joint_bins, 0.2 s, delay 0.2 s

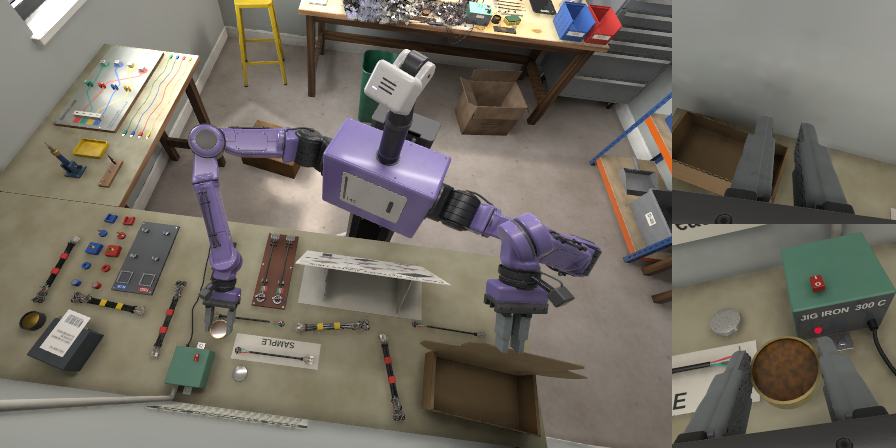R joints 118 55 36 108 16 24 84, 631 -251 77, 78 25 -58, 31 -95 0, 52. L joints 150 82 82 127 30 131 11, 423 385 439, 72 34 -60, 42 -91 0, 20. Torso joints 744. Base. Camera 656 87 1057, -45 -16 -88, -43 90 6

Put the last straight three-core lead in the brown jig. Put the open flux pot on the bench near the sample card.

127 128 128 128 128 128 128 115 128 128 128 128 128 128 128 53 128 128 128 128
